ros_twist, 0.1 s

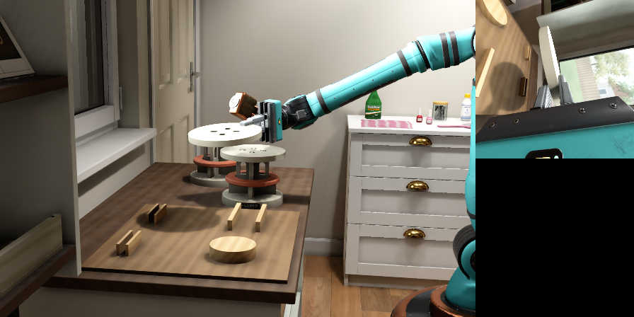R 650 339 242, 35 93 -10, 3 10 99, 16. Camera -46 1871 515, 42 -89 -21, -90 -43 1

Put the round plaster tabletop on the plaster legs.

twist: {linear: {x: 0.115, y: -0.217, z: 0.024}, angular: {x: 0.05, y: -0.01, z: -0.09}}
gripper: {position: 0.000}
